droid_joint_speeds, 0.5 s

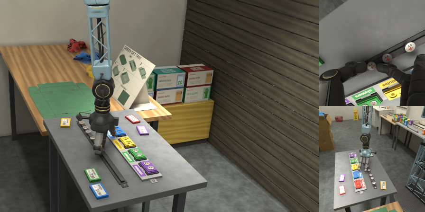R joints 37 72 2 102 2 6 -81, 539 -328 17, 2 2 -100, 73 68 3, 21, tips 0 -23 158, 30 119 162, 0 21 160, -30 122 160. Torso joints 877. Camera -317 -1491 846, 65 65 -39, 73 -68 10

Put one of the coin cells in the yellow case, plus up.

[0.00, 0.00, 0.00, 0.00, 0.00, 0.00, 0.00, 0.91, 0.000, -0.002, -0.002, 0.000, -0.008, 0.010, 0.000, -0.003, -0.001, 0.000, -0.009, 0.009, 0.000]
